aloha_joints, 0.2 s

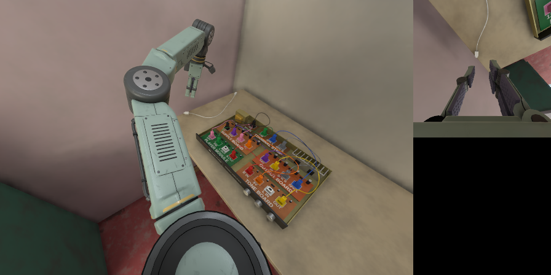R joints -29 110 99 54 83 100 67, 882 79 158, 1 25 -97, -100 -1 -1, 30. Torso joints 621. Base. Camera 234 0 548, 67 0 -75, 0 -100 0
[-0.509, 1.915, 1.729, 0.950, 1.441, 1.741, 1.162, 0.25, 0.621, 0.000, 0.000, 0.000]

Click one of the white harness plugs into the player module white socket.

[-0.504, 1.916, 1.736, 0.946, 1.449, 1.742, 1.168, 0.25, 0.621, 0.000, 0.000, 0.000]
